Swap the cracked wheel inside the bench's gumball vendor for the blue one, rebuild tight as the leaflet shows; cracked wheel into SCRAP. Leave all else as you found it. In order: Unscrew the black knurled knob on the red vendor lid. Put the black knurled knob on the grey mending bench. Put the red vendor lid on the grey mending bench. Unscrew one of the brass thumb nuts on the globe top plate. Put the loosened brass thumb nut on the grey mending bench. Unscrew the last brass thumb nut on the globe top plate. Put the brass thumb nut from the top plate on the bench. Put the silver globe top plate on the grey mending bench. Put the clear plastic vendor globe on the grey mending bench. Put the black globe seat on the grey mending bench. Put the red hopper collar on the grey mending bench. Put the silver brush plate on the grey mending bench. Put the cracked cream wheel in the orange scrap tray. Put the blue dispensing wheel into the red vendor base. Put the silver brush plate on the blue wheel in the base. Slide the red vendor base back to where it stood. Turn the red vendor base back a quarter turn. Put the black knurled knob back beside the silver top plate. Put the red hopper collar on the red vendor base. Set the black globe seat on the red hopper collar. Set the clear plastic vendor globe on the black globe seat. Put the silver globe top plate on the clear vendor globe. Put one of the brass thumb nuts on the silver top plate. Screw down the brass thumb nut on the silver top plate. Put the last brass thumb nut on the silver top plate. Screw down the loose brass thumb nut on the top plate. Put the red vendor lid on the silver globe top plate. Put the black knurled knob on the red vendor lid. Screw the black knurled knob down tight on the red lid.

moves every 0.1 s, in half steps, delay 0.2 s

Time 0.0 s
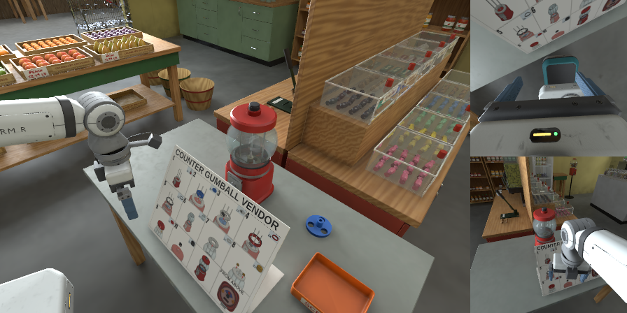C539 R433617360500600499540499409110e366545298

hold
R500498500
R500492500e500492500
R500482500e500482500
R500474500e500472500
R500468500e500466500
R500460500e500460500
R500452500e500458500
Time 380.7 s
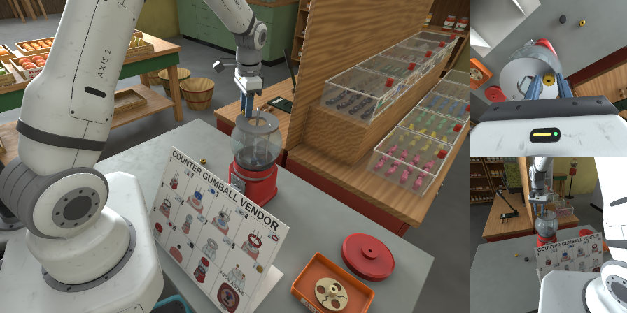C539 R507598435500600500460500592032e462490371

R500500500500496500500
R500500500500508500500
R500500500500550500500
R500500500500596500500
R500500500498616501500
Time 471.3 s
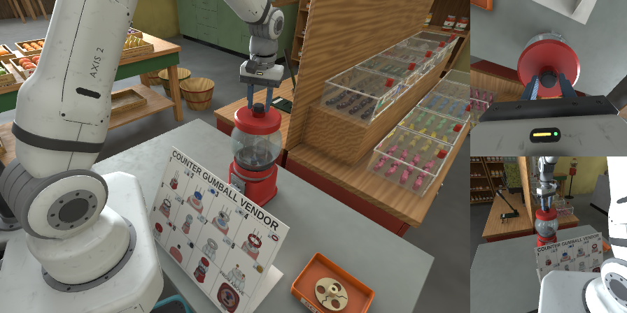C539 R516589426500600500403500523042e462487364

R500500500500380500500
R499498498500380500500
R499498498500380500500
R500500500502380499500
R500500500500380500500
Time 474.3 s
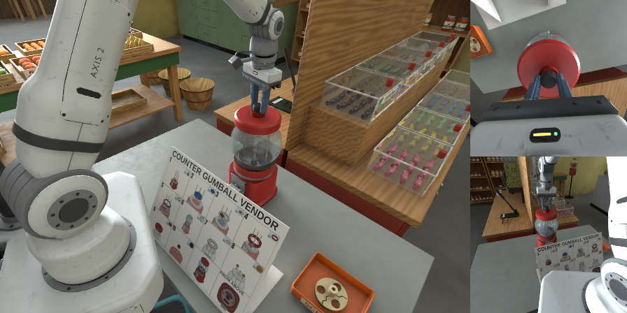C539 R516590426500600500443500582032e463487365

R500498500500618500500
R500498500500620500500
R500498500500620500500
R498498501500620500500
R498498501501620502500
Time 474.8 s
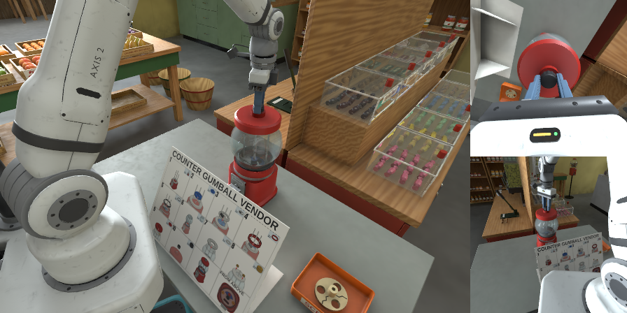C539 R516590425500600500539500592032e463487364

R498498501501620502500
R498498501501620502500
R500498503501620502500
R501498502501620502500
R501498502501622502500
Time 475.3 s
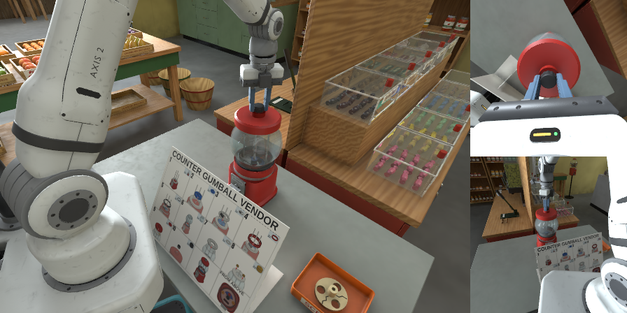C539 R516590425501600500600499505032e462487364

R501498502501622502500
R501498502501620502500
R501498502501620502500
R501498502501620502500
R501498502501620502500
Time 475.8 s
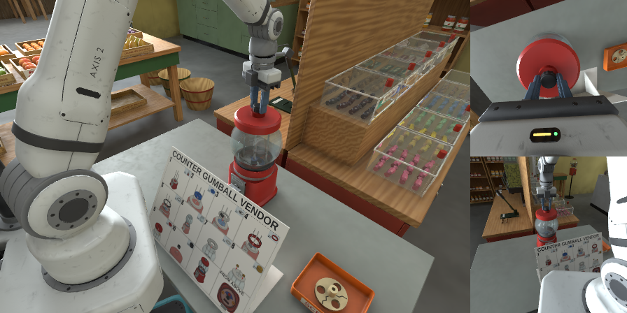C539 R516590425501600499548499412032e462487365

R501498502501620502500
R501498502501620502500
R503498500501620502500
R502498499501620502500
R502498499500620500500
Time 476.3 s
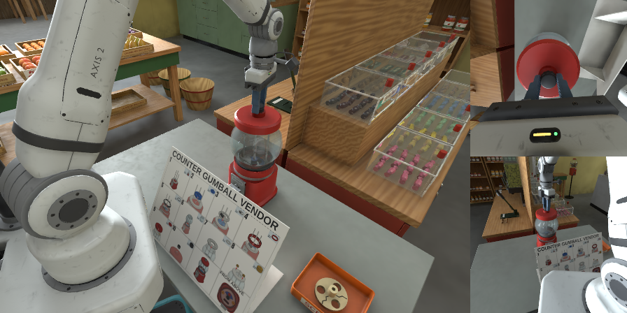C539 R516590426500600499442500419032e463487365

R502498499500620500500
R502498499500622500500
R500498500500622500500
R500498500500594500500
R500498500500544500500
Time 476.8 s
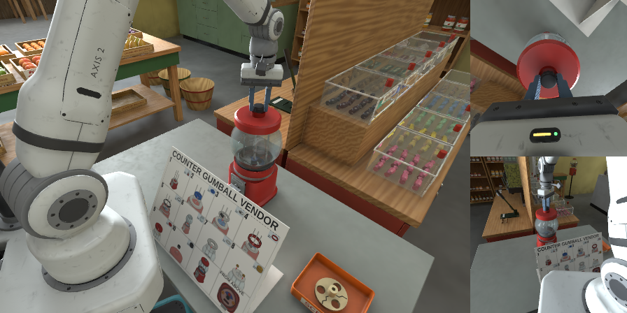C539 R516590426500600500402500518032e463487365

R500498500500512500500
hold
hold
R500498500500500500510
hold
hold
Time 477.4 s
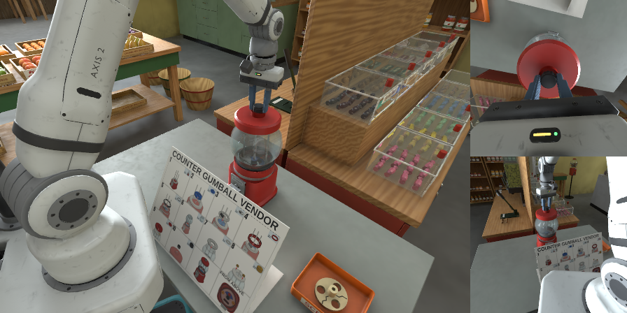C539 R516590426500600500412500547032e463487365

hold
hold
hold
R499500498500474500500
R499500498500430500500
R500500500500398500500
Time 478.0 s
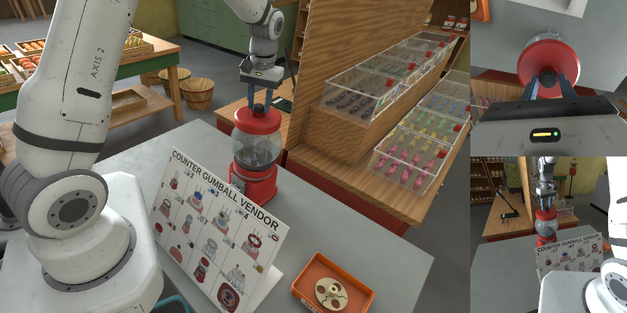C539 R516590426500600500411500545042e463487365

R500500500500390500500
R500500500500388500500
R500498500500388500500
R500498500500388500500
R500500500501388502500
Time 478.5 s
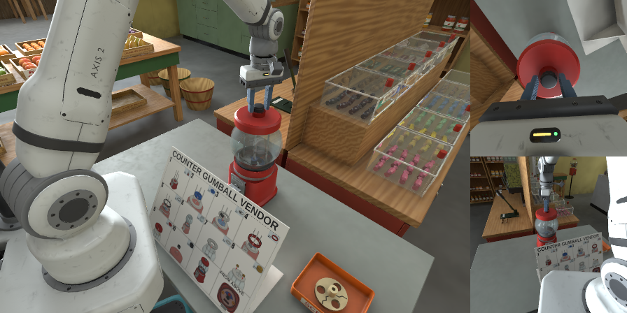C539 R516590426500600500411500454042e463487365

R499500498501388502500
R499500498502388499500
R500498500502388499500
R500498500500388500500
R500500500500388500500
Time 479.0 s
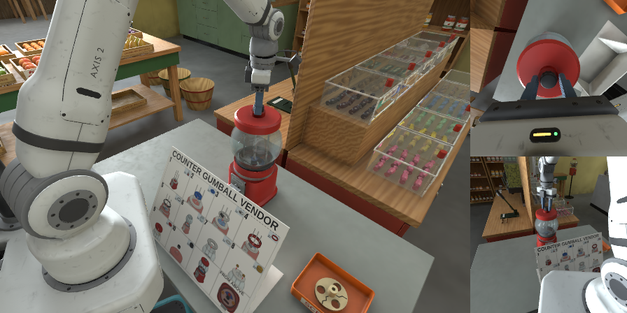C539 R516590426500600500495500400042e463487364

R500500500500388500500
R500500500502388499500
R500500500502388499500
R500498500499388498500
R500498500499388498500
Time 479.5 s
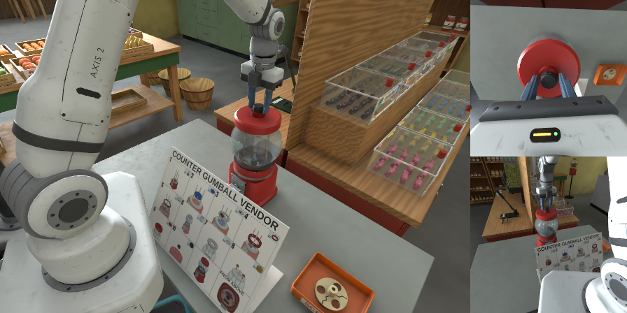C539 R516590426500600500584500446042e463487364

R500500500500412500460
R499500498500458500460
R500500500500490500460
R498500501500500500461
hold
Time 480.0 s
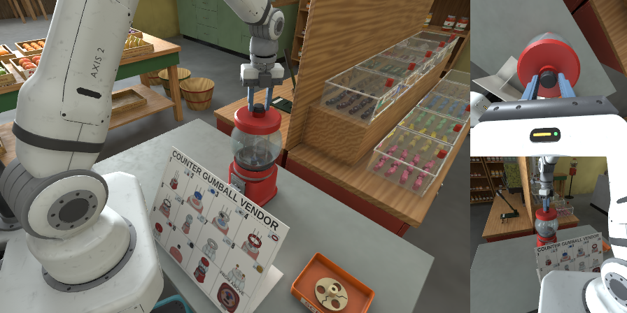C539 R516590426500600500599500514035e463487365

hold
R500500500500526500500
R500500500500570500500
R500500500500600500500
R500500500500610500500
R500500500500612500500
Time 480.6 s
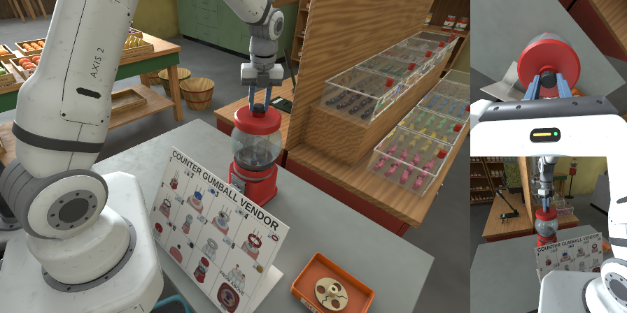C539 R516590426500600500600500490033e463487365

R500500500500612500500
R500500500500612500500
R500500500500612500500
R500500500500612500500
R500500500501612502500
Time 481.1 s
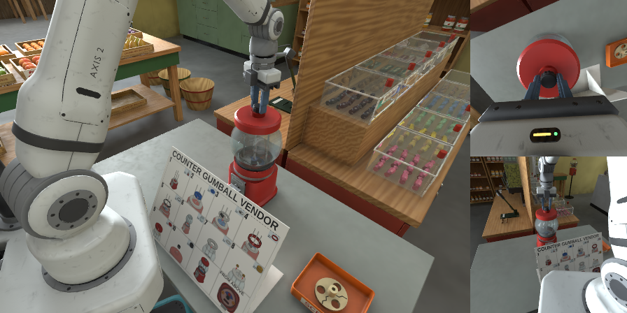C539 R516590426500600500542500409033e462487364

R500500500501612502500
R500500500501612502500
R500500500498614501500
R500500500498616501500
R500500500500618500500
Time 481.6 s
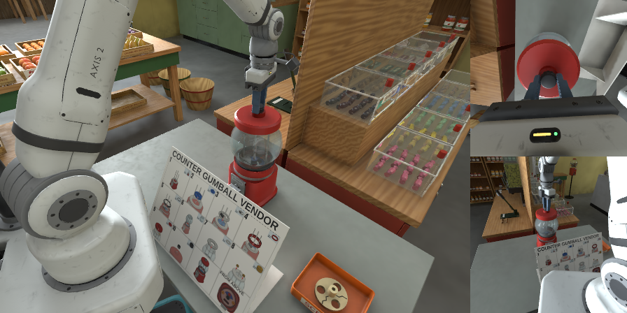C539 R516590426500600500444500417032e463487364

R498500501500618500500
R500500500500616500500
R500500500500616500500
R500500500500592500500
R500500500498546501500
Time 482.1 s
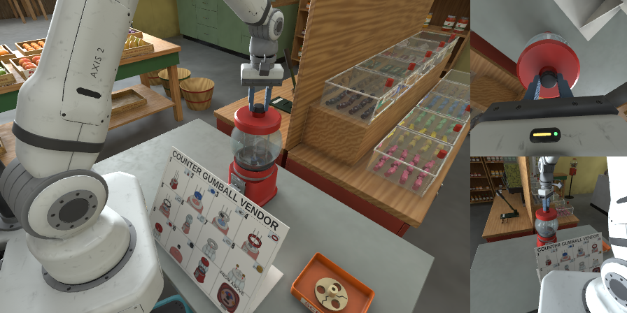C539 R516590426500600500400500507034e462487364

hold
hold
R500500500500504500515
hold
hold
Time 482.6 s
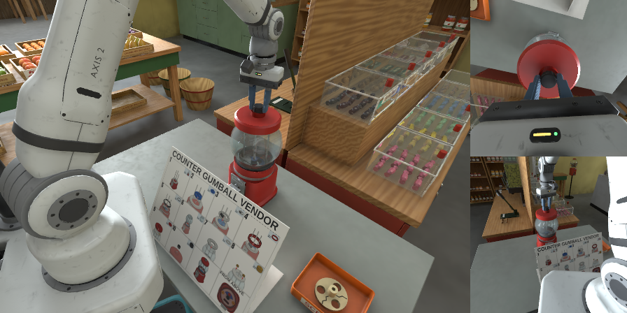C539 R516590426500600500411500545033e463487365

hold
hold
hold
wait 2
R500488500
R500474500
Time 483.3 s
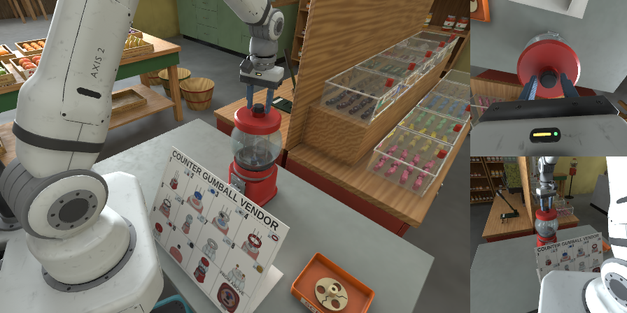C539 R516590426500600500412500547048e463487365

R497460497500496500500
R495454494500488500500
R486460486500470500500
R478468477500450500522
R471470466500432500500
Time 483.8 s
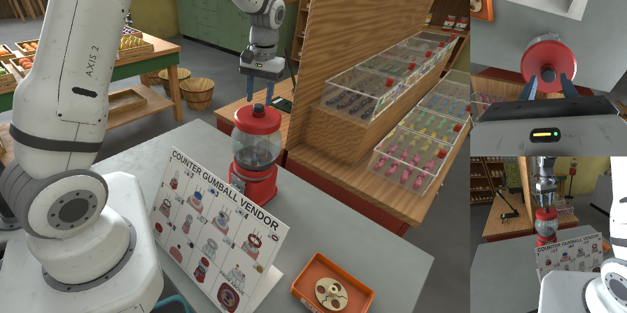C539 R515582425500600500410500543048e460485362

R466468460500418500500
R462466456500412500500
R462466456500412500500
R468470462500422500500
R474476470500438500500
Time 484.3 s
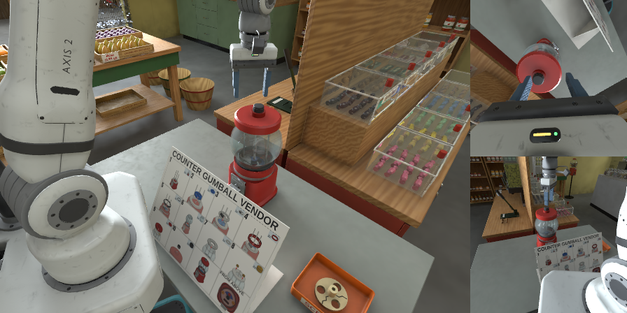C539 R507574416501600500402501480070e452478352

R483484480498458501500
R490492488498474501500
R496496495498486501500
R499498498500496500500
hold
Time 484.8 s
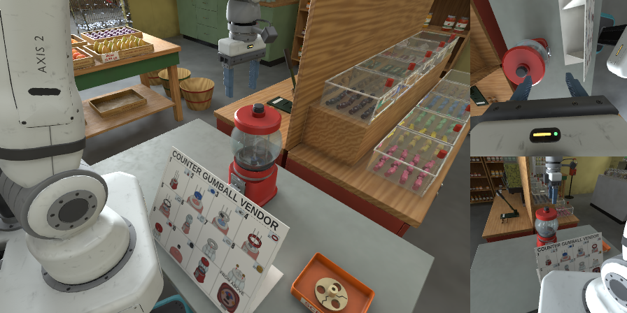C539 R501568409500600500425500434070e445475344

hold
hold
hold
hold
hold
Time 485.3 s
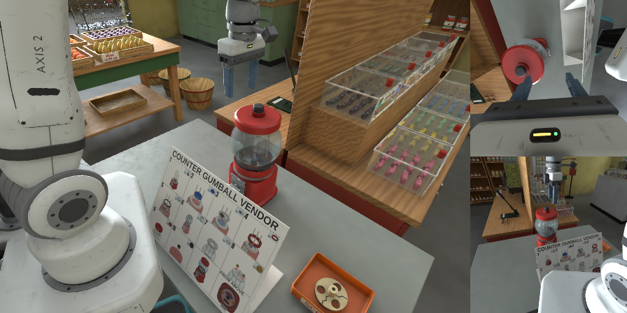C539 R501568409500600500426500433070e445475344

hold
hold
hold
hold
hold
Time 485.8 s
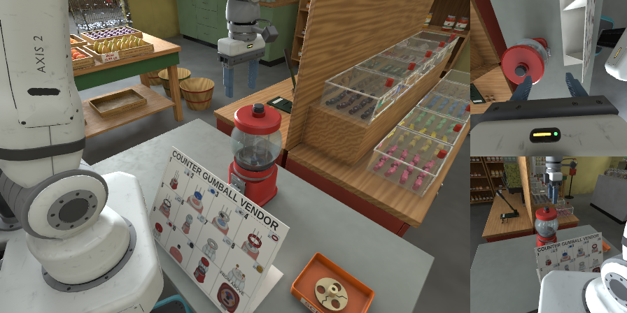C539 R501568409500600500426500433070e445475344

done
